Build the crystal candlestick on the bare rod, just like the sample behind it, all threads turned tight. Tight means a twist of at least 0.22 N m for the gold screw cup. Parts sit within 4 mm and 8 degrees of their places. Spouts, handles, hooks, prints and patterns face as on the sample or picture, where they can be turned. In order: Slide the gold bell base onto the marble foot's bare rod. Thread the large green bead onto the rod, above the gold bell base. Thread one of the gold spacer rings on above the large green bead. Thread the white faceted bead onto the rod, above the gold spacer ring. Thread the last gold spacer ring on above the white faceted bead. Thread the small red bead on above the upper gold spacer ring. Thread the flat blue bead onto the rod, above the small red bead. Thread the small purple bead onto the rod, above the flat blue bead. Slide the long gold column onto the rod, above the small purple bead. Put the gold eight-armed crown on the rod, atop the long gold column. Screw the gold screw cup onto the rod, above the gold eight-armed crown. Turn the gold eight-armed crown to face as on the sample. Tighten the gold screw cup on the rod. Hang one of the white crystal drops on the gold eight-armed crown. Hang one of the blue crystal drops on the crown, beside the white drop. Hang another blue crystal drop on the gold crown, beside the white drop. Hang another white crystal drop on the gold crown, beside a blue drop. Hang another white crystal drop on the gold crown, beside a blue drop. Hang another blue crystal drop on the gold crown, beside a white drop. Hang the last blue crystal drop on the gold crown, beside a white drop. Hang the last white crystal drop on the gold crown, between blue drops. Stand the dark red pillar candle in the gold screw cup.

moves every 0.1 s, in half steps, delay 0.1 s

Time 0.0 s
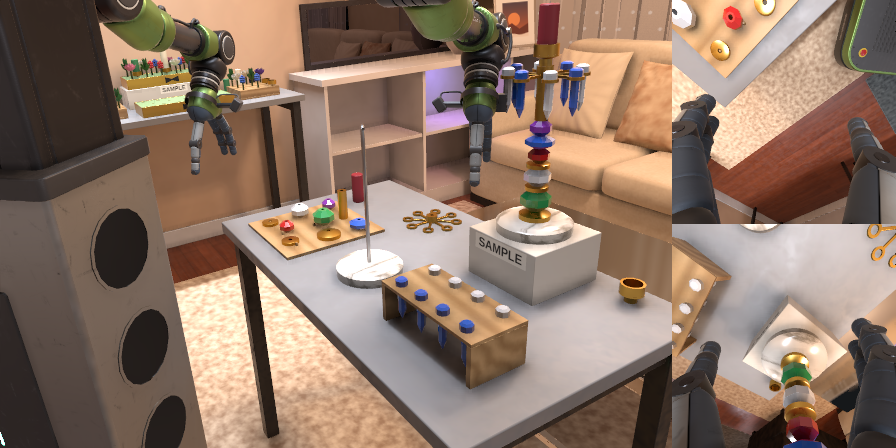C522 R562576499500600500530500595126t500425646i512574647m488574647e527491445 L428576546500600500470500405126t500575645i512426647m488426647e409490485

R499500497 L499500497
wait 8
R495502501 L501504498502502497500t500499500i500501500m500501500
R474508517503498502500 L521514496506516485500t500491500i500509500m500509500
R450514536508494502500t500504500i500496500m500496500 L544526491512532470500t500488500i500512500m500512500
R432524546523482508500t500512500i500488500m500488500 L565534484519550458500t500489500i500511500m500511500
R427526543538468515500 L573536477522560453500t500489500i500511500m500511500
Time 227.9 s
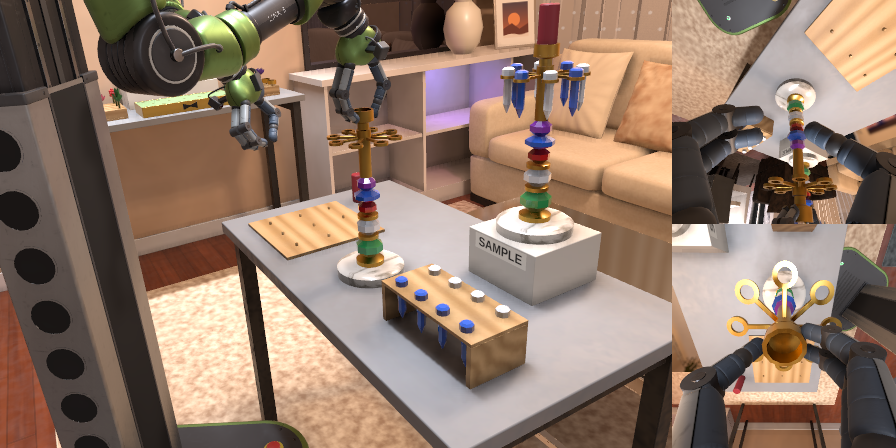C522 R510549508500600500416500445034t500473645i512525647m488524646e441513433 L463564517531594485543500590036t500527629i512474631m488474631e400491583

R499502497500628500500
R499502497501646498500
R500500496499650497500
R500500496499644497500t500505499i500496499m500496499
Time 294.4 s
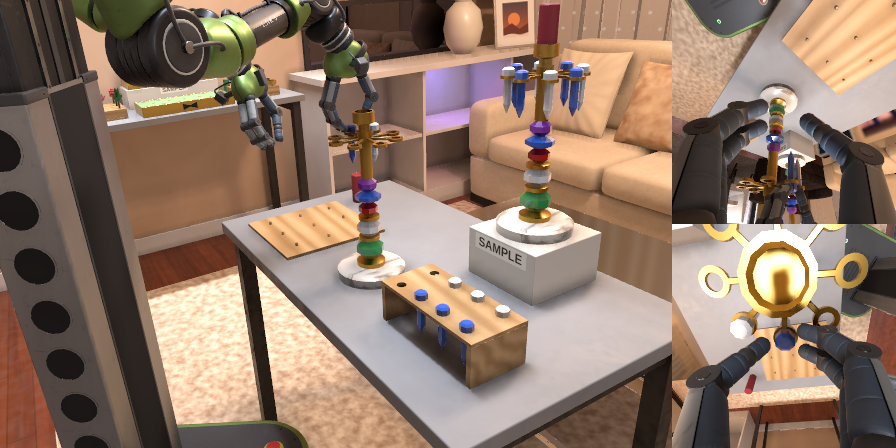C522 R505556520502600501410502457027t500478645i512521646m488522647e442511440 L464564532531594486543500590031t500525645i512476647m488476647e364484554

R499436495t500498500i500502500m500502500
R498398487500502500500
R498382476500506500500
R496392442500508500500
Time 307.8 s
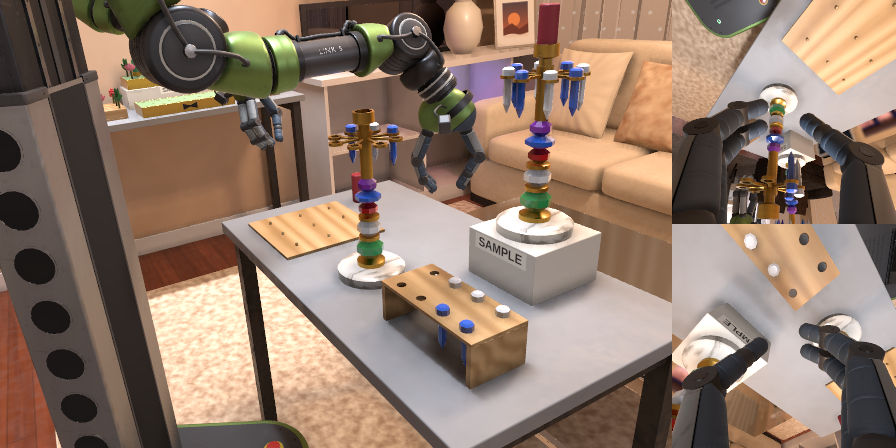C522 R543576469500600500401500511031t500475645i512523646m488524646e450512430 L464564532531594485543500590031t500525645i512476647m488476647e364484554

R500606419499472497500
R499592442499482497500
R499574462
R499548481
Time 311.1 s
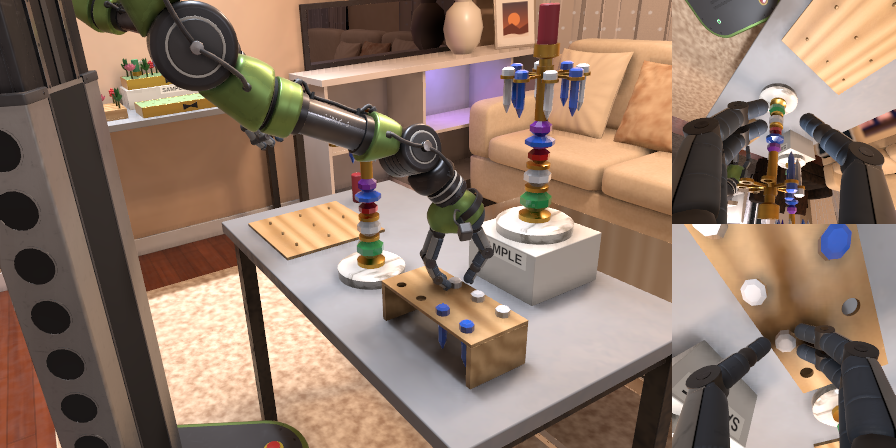C522 R544610454502600500400502492023t500478645i512518646m488519646e456510427 L464564532531594486543500590031t500525645i512476647m488476647e364484554

Rt500505500i500495500m500496500
Rt500505500i500495500m500496500
Rt500499500i500501500m500496500
Rt500501500i500499500m500499500
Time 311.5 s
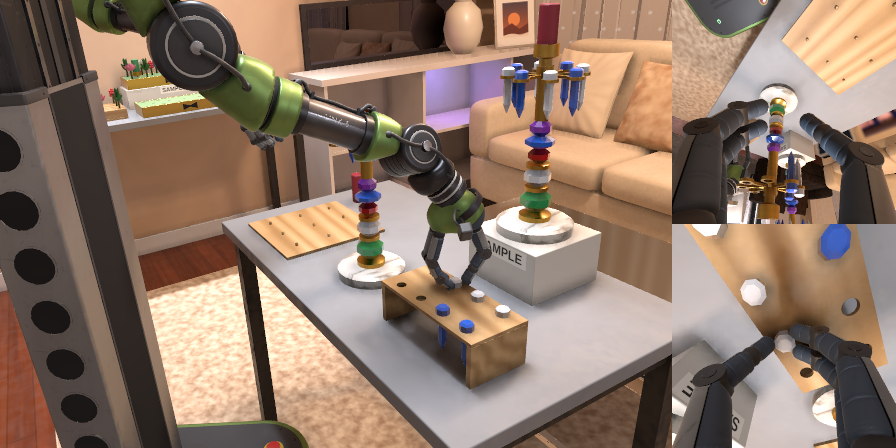C522 R544610454502600500400502492015t500482646i512514647m488515647e456510427 L464564532531594486543500590031t500525645i512476647m488476647e364484554

Rt500505498i500496499m500498499
Rt500510496i500493498m500496498
Rt500509497m500495498
hold
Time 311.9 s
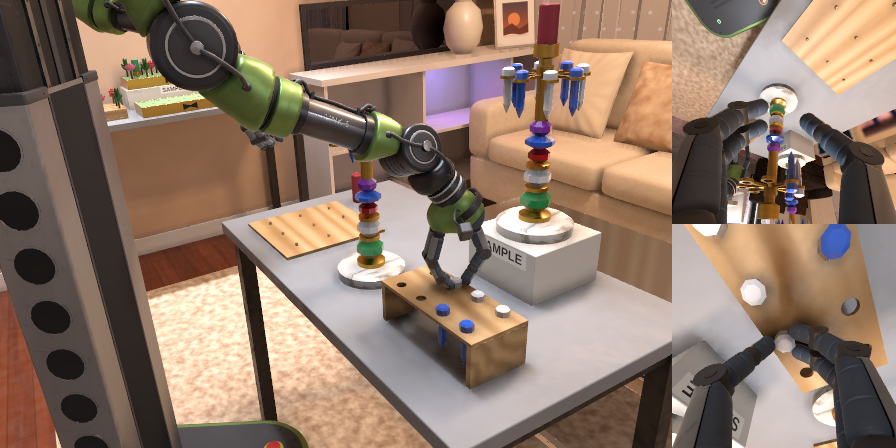C522 R544610454502600500400502492014t500483645i512514647m488515646e456510427 L464564532531594486543500590031t500525645i512476647m488476647e364484554

Rm500494498
hold
Ri500493497
hold
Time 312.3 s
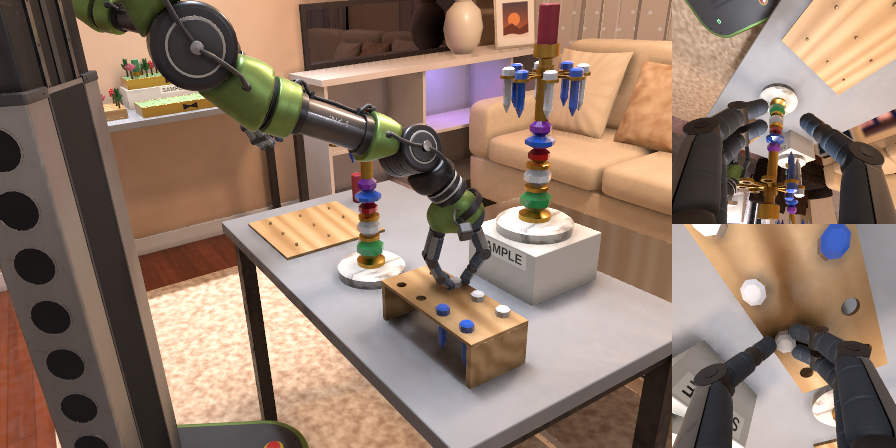C522 R544610454502600500400502492013t500484645i512514647m488515646e456510427 L464564532531594486543500590031t500525645i512476647m488476647e364484554

Rt500508497
R500498500m500494498
R500478500i500492498
R500450500i500492497m500493497
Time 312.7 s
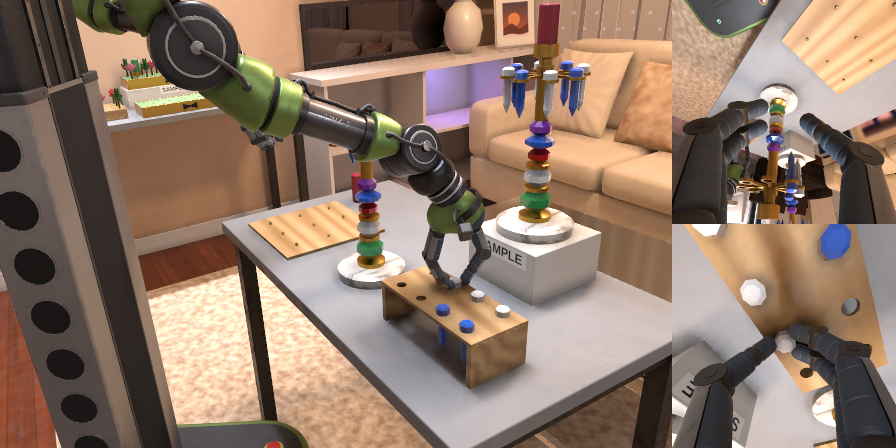C522 R544610454502600500400502492013t500484645i512514646m488514646e456510427 L464564532531594486543500590031t500525645i512476647m488476647e364484554

R500412500t500509497
R498382499
R494362503i500492497
R486354508500498500500t500510497i500491497m500493498
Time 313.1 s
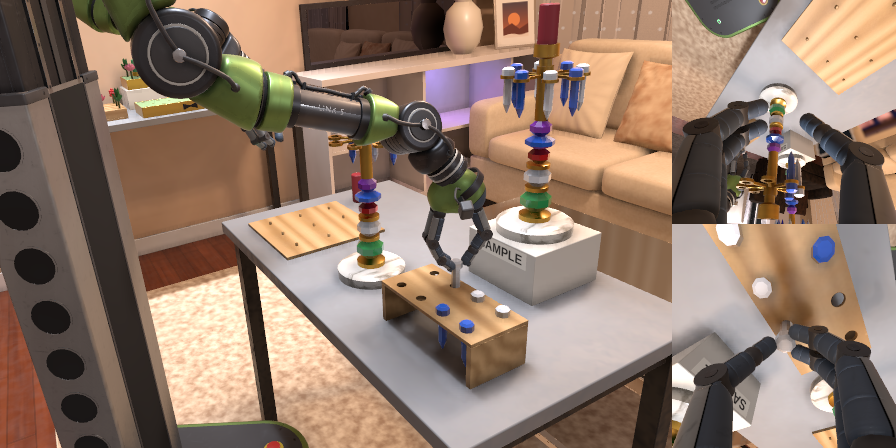C522 R544599454502600500400502492012t500484645i512513646m488514646e450512425 L464564532531594486543500590031t500525645i512476647m488476647e364484554

R473356519500496500500
R460360530500494500500t500510496
R442372545
R429380556501494503500
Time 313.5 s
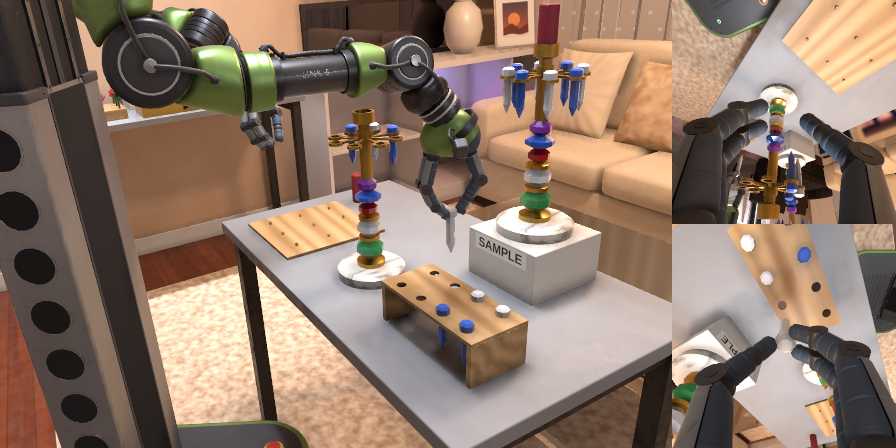C522 R541576456502600500401502490012t500484645i512513647m488514646e442514423 L464564532531594486543500590031t500525645i512476647m488476647e364484554

R418392566501494503500
R412398569501492503500
R408402572500492500500
R405406573500492500500
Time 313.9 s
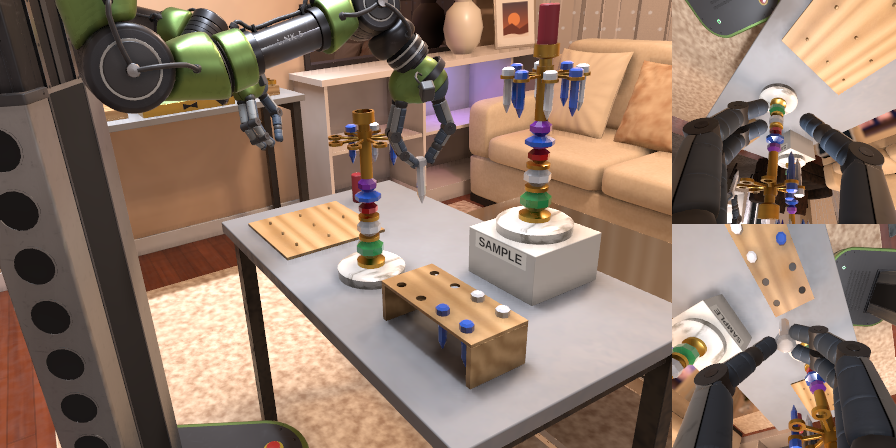C522 R529558466502600500401502487012t500485645i512514647m488514646e436515422 L464564532531594486543500590031t500525645i512476647m488476647e364484554

R401408572500492500500
R399412571
R400420579501494503500
R404432590501492503500
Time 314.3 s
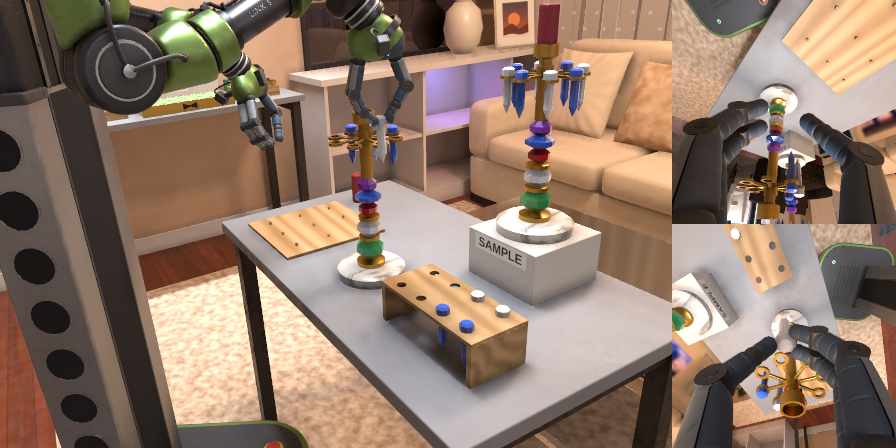C522 R514542477503600500402503483012t500485645i512514647m488514646e433515421 L464564532531594486543500590031t500525645i512476647m488476647e364484554

R420450611
R439468626502494501500
R457490632502494501500
R468508624
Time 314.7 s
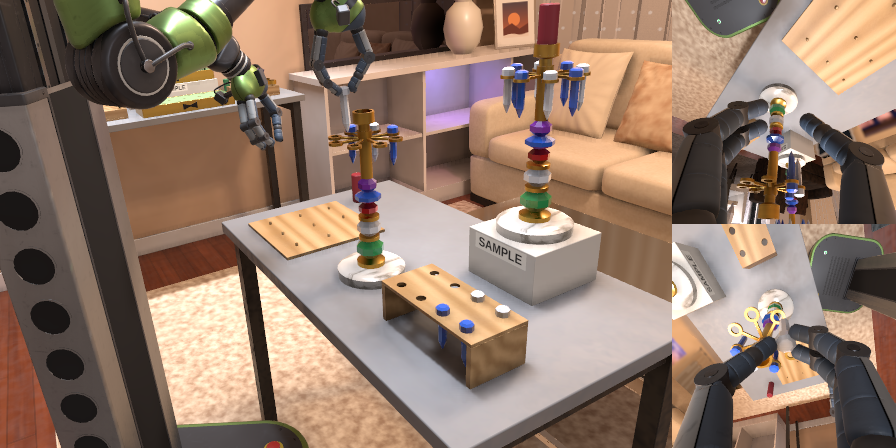C522 R501533493502600500402502479012t500485645i512514647m488514646e435514427 L464564531531594486543500590031t500525645i512476647m488476647e364484554

R478524595500496500500
R485534563
R493530533t500509497m500492497
hold
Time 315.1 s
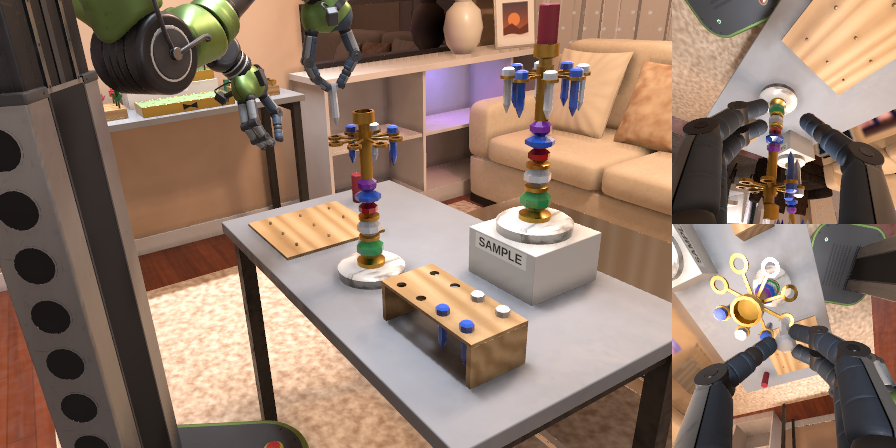C522 R497535510502600500403502477012t500485645i512514647m488514646e439513436 L464564532531594485543500590031t500525645i512476647m488476647e364484554

hold
hold
hold
R501508498500500504500
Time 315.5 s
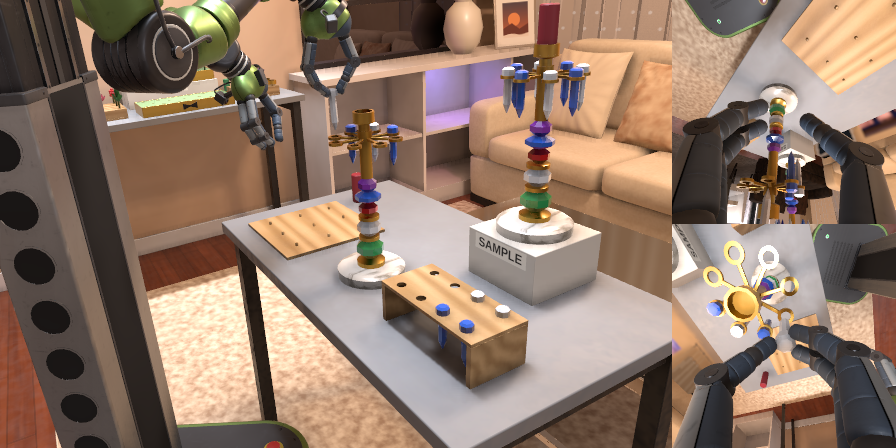C522 R497538512502600500403502477012t500484645i512514647m488514646e439512437 L464564532531594486543500590031t500525645i512476647m488476647e364484554

R501516498498500508500
R502532497
R499548497
R499564497
